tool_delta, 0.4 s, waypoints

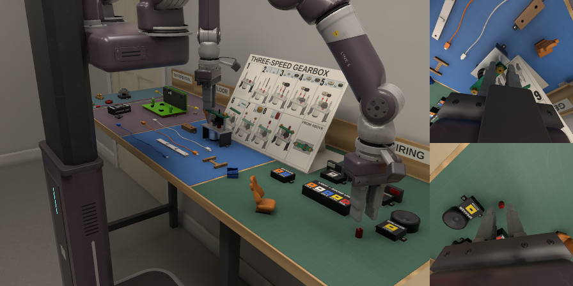R 299 404 673, 0 100 0, -97 0 -23, 23. L -15 347 1256, 1 100 0, 35 -1 93, 22. Base. Camera 464, 0 36 93, 100 -1 0

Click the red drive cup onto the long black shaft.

R500500500 L500500500499500494478 B500500500
